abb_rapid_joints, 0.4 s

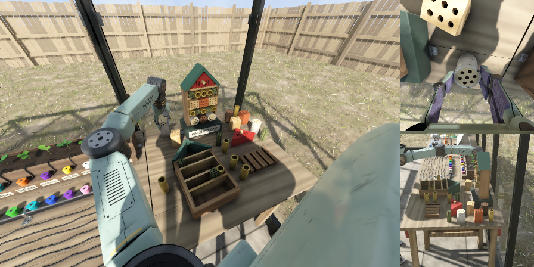R joints -6 96 86 57 93 91 134, 872 -256 88, 15 -1 -99, 8 100 0, 52. Torso joints 583. Base. Camera 224 -50 562, 61 -45 -65, -59 -80 0
MoveAbsJ [-6.1,96.4,85.6,56.9,93.0,91.3,134.0], vmax, fine, tool0;
g_MoveTo 52.4;
Set_torso [583.3];
Set_base [0.0,0.0,0.0];

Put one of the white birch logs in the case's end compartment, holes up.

MoveAbsJ [-4.0,101.9,83.5,52.1,90.4,96.3,136.4], vmax, fine, tool0;
g_MoveTo 46.8;
Set_base [-0.1,0.0,0.0];
